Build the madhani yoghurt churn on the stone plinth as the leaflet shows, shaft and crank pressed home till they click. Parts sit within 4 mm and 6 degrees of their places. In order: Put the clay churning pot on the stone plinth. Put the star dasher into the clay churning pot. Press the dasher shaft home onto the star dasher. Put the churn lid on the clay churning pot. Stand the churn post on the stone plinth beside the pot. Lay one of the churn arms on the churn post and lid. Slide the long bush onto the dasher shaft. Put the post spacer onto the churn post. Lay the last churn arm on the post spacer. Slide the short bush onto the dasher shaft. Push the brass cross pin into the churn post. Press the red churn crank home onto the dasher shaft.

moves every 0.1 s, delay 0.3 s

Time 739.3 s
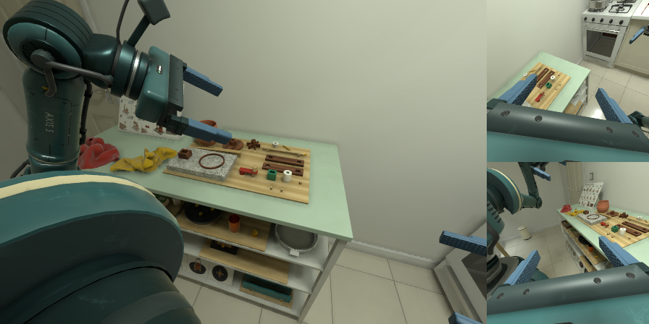C535 R569565281419520556556495583110e592605198 L493530332578551537518537409110e408564320 E542536

hold
B502502505
B505508519
B510517537
B515525552
B517529561
B518530565
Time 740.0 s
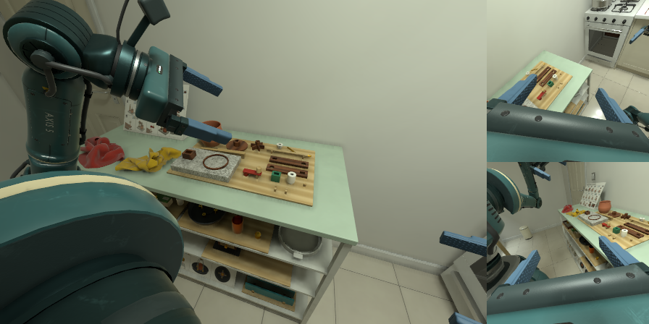C535 R569565281419519556556495583110e592605199 L493530332578551537518537409110e407564320 E542536

B517529563
B515525554
B511518540
B506510522
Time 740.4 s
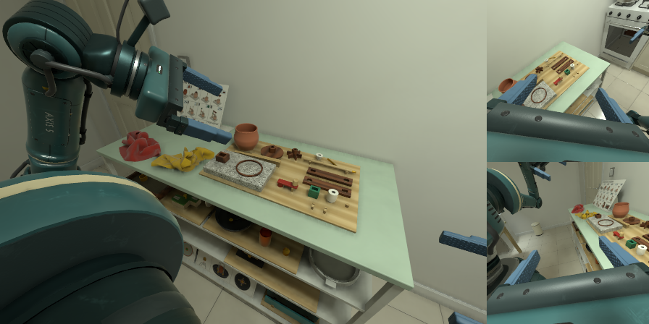C535 R569565281419519556556495583110e592605198 L493530332578551537518537409110e408564320 E542536

B503504511
B506505516
B514511534
B521517551
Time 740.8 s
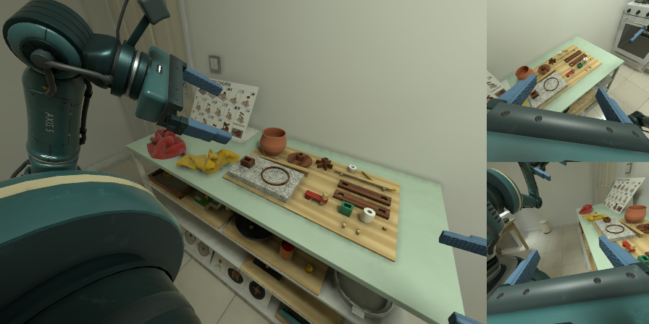C535 R569564281419520556556495583110e592605198 L493530332578551537518537409110e408564320 E542536

B525522562
B527524566
B526523564
B523519556
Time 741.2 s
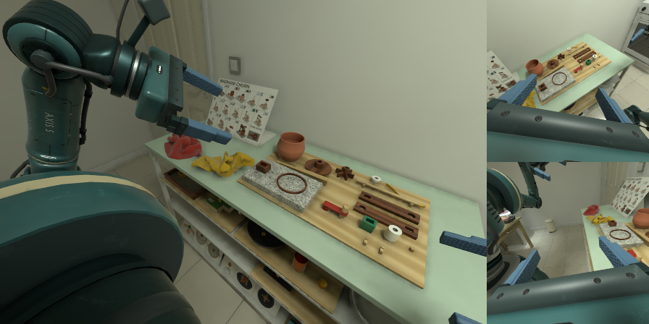C535 R569565281419519556556495583110e592605198 L493530332578551537518537409110e407564320 E542536

B517514543
B510509526
B505504512
B507502514
